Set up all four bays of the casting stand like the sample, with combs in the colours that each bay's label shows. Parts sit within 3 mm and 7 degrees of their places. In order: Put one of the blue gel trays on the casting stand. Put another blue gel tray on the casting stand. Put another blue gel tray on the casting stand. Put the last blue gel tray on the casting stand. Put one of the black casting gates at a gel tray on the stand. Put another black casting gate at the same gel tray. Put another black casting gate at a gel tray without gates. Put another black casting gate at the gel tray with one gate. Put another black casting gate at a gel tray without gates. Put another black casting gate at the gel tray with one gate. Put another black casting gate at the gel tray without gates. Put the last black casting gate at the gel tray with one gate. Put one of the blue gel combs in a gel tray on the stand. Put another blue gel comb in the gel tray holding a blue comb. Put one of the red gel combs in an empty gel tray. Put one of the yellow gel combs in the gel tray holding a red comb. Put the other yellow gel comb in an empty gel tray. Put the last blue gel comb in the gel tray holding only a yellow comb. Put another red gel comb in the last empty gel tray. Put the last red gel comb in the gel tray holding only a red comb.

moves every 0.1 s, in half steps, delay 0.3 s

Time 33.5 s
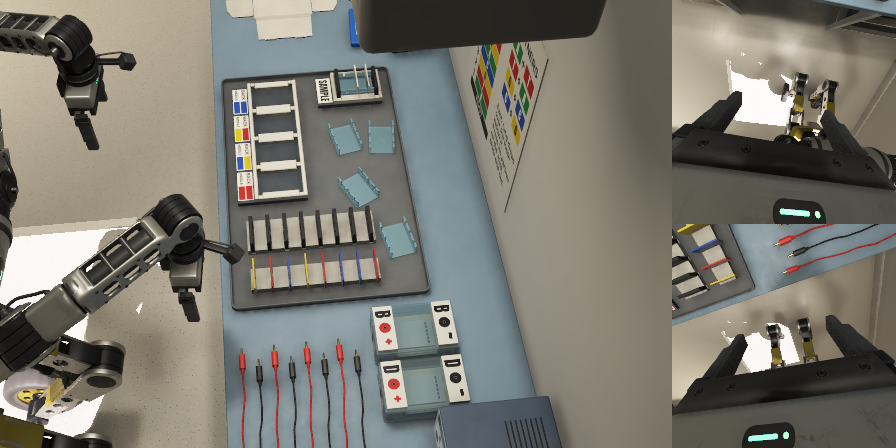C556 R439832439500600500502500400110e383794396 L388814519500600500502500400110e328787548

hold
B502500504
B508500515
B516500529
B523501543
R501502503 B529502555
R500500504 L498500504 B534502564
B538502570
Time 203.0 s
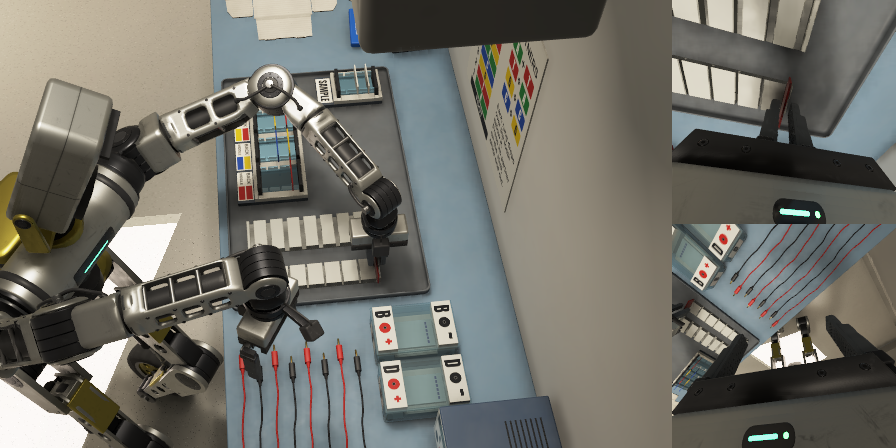C556 R476810401500600500458500409110e407771387 L521881482500600500599500511014e472803530

hold
L500500500500500500486
hold
hold
hold
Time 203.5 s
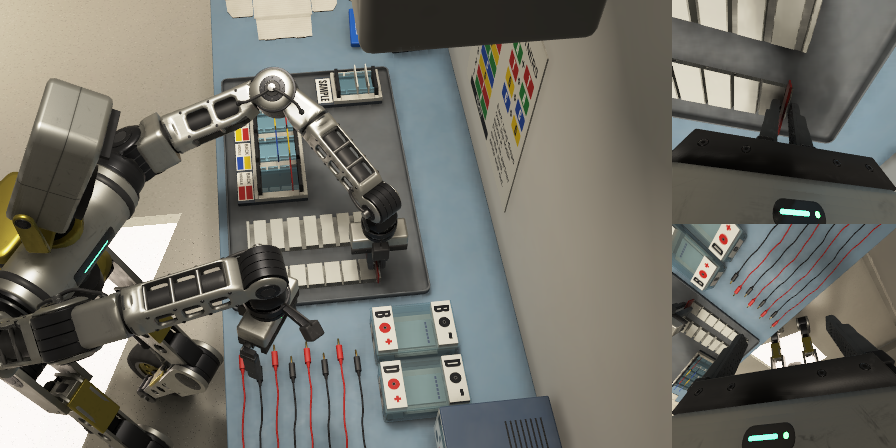C556 R476810401500600500458500409110e407771387 L521883482500600500599500511002e472804529

L500498500
L500488500
L499470502
L492446507
L483428516
L465428538e468474555
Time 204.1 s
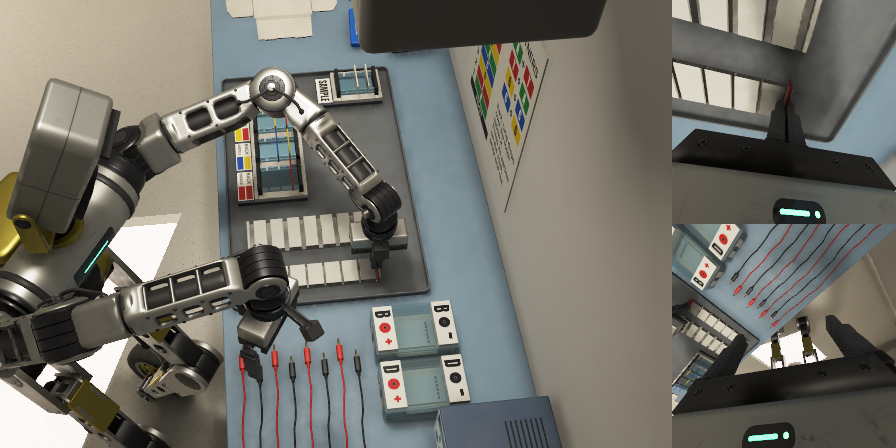C556 R476810401500600500458500409110e407771387 L521881482500600500599500511002e472803530

L446440558e456484579
L435458572e448498590
L429474579e444514593
L426488579e440532593
L426498581e438552587
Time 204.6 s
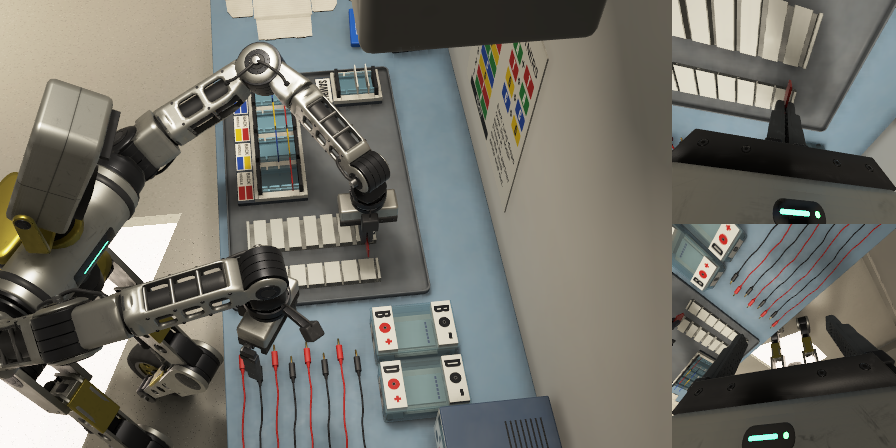C556 R476810401500600500458500409110e407772387 L512864492501600499599499511002e462797546

L426502581e433574585
L426502581e432596573
L424504580
L426508579
L435512570e437618522
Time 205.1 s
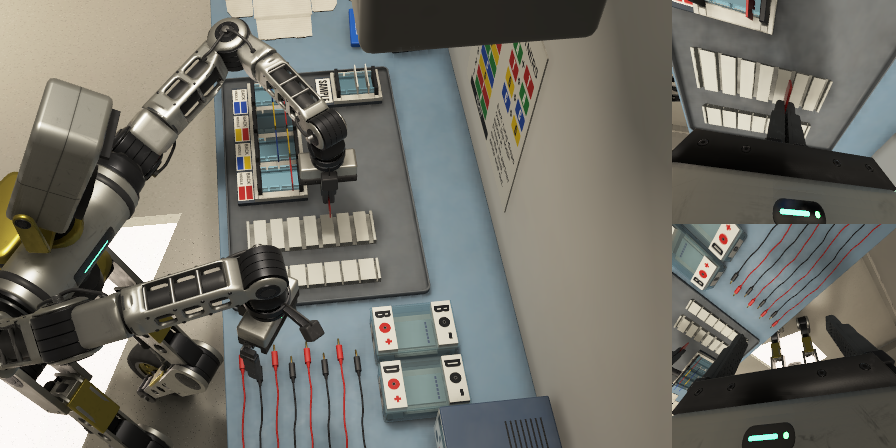C556 R476810401500600500458500409110e407771387 L493861513501600499599499511002e443814570

L443516561e440580512
L450520555e435546514
L458528548e436530512
L469530536502498501500e446520509
L484526519e466510505
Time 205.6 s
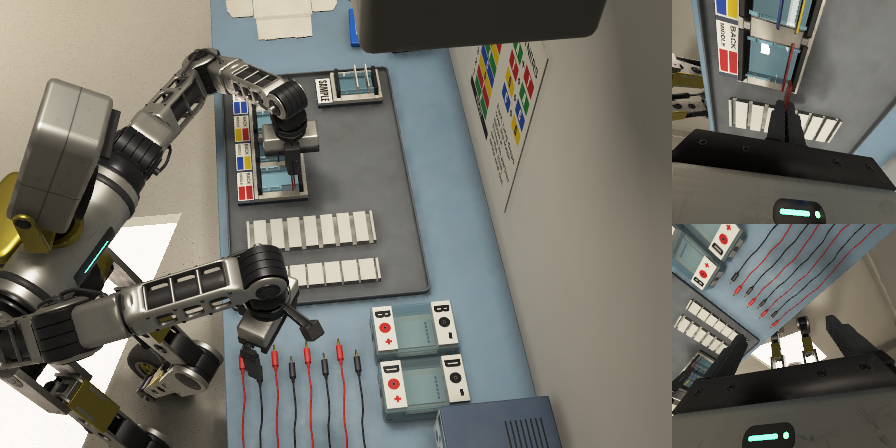C556 R476810401500600500458500409110e407771387 L475864531501600499599499511002e426841577

L495518506
hold
hold
hold
L500510500
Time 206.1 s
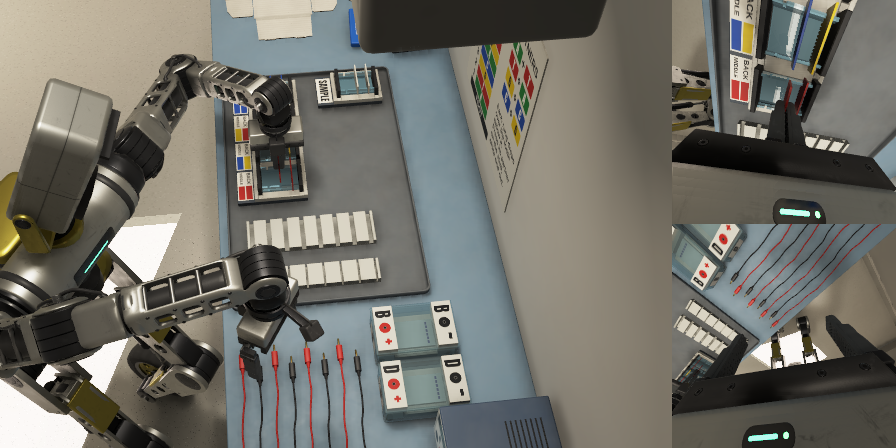C556 R476810401500600500458500409110e407771387 L470870537500600500599500512002e417844578

L498518499
L497524501
L500524500500502500500
L500522500
L500518500
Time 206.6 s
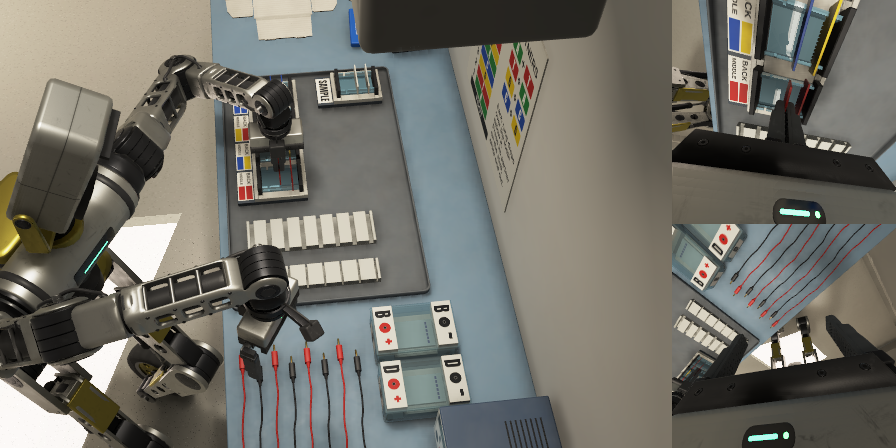C556 R476810401500600500458500409110e407771387 L470873537500600500599500512002e416845578

L500514500
L500510500
hold
L500502500
hold
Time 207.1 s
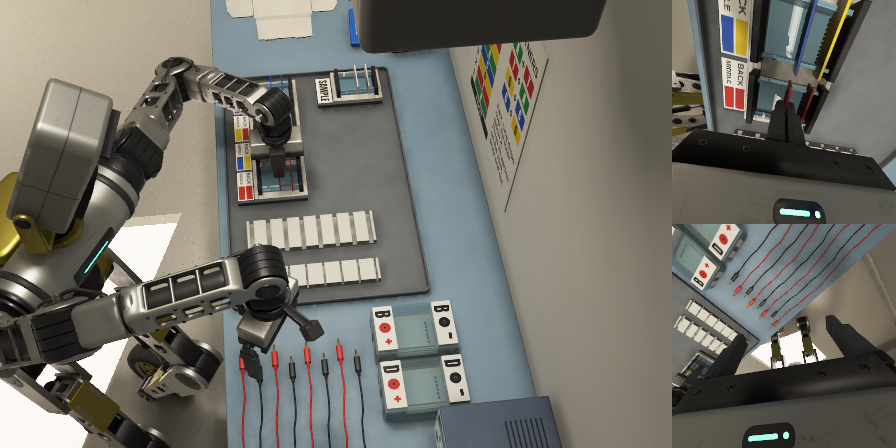C556 R476810401500600500458500409110e407771387 L470878537500600500599500511002e414846578

hold
L500500500500500500510
hold
hold
hold
L500492500
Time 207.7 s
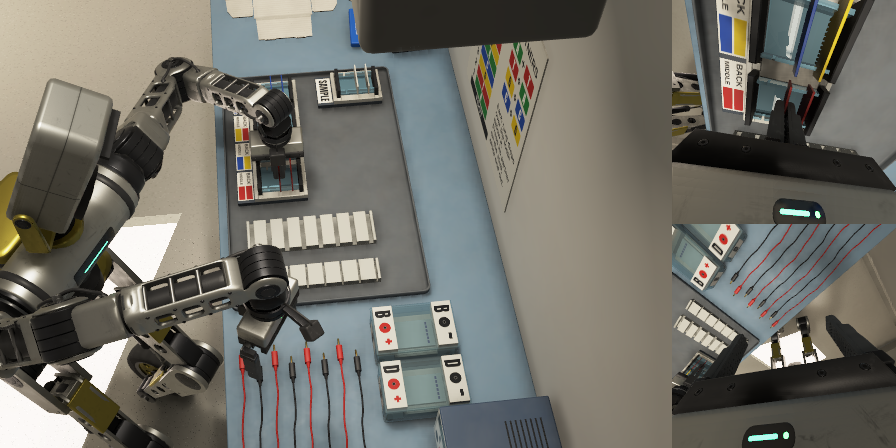C556 R476810401500600500458500409110e407771387 L470878537500600500599500511012e414846578

L500478500
L500456500
L500432500e526474502
L502422501500500500528e526452506
L500428500e518440509
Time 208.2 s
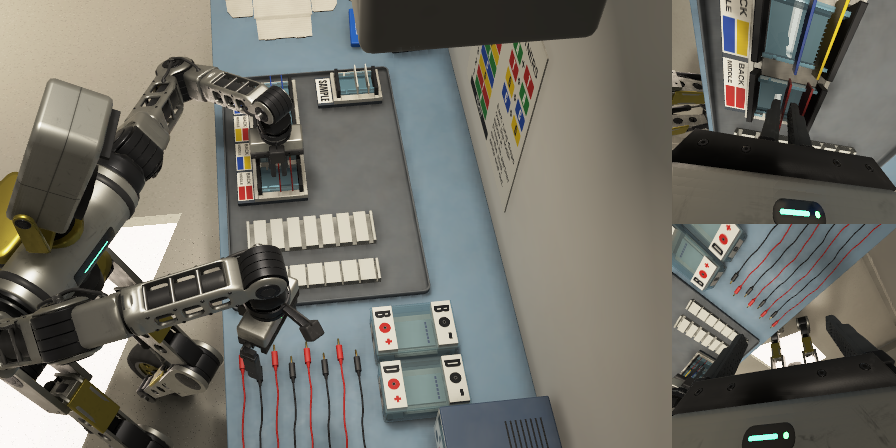C556 R476810401500600500458500409110e407771387 L469874537500600500599500511012e416845578

L500444500e513448506
L500464500e507466504
L500480500e504482502
Le503492499
hold
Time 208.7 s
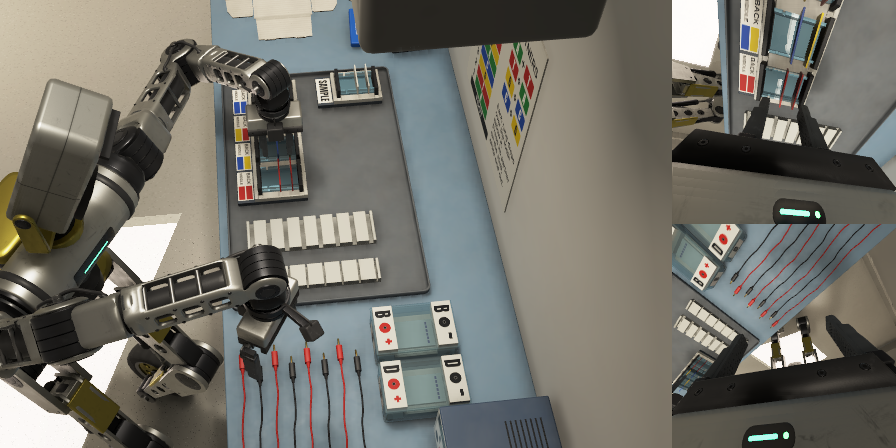C556 R476810401500600500458500409110e407772387 L470857537500600500599500511040e420833580

hold
hold
hold
hold
hold
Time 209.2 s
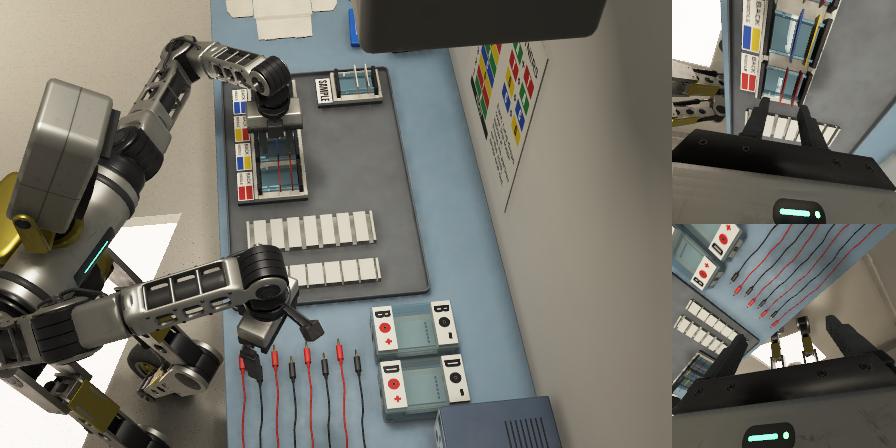C556 R476810401500600500458500409110e407771387 L470856537500600500599500511040e420833580

hold
hold
hold
hold
hold
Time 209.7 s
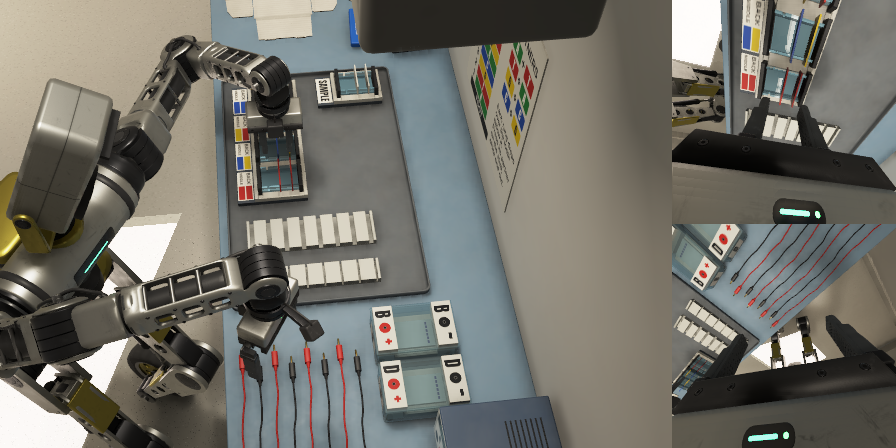C556 R476810401500600500458500409110e407771387 L470856537500600500599500511040e420833580

done
